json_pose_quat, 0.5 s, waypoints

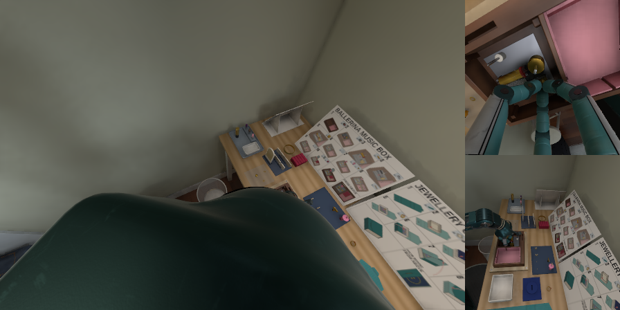R 312 -112 830, -1 0 -100, -100 4 1, 4, tips 0 -11 152, 8 5 152, -9 5 152. Base. Camera 88 30 1607, 43 22 -88, 45 -89 0
{"arm": {"position": [0.312, -0.112, 0.830], "rotation": [0.002, 0.694, -0.720, -0.003], "gripper": 0.004, "thumb": [0.000, -0.011, 0.152], "index": [0.008, 0.005, 0.152], "middle": [-0.009, 0.005, 0.152]}, "base": [0.000, 0.000, 0.000]}

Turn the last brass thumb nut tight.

{"arm": {"position": [0.312, -0.110, 0.833], "rotation": [-0.003, 0.878, -0.479, -0.001], "gripper": 0.005, "thumb": [0.000, -0.010, 0.153], "index": [0.009, 0.006, 0.152], "middle": [-0.009, 0.005, 0.153]}}
